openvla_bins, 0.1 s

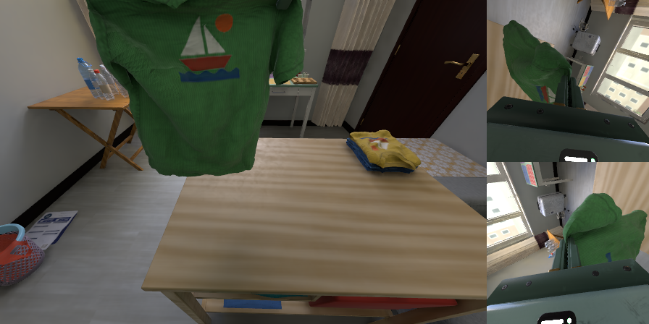R 67 -274 267, -23 -5 97, 17 98 9, 3. L -163 -207 182, -12 -4 99, -10 -99 -6, 4. Base. Head 0 39. Camera 424, 0 -78 -63

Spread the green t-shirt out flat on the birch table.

121 126 132 130 122 123 0 127 132 125 128 125 125 0 128 128 128 128 128
